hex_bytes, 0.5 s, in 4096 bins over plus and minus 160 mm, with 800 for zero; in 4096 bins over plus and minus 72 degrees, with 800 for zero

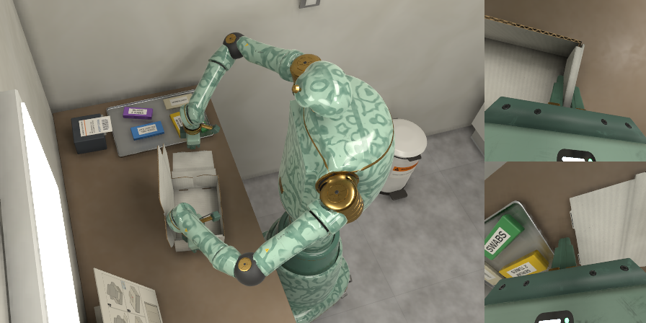R -97 1690 1275, -2 100 9, 12 9 -99, 0. L -24 1680 856, 38 92 4, 11 0 -99, 9. Base. Camera 1705, 4 81 58, 100 -5 0

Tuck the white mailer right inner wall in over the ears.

7DF87080D7FF801808FF0800800800800800800FFF800800800
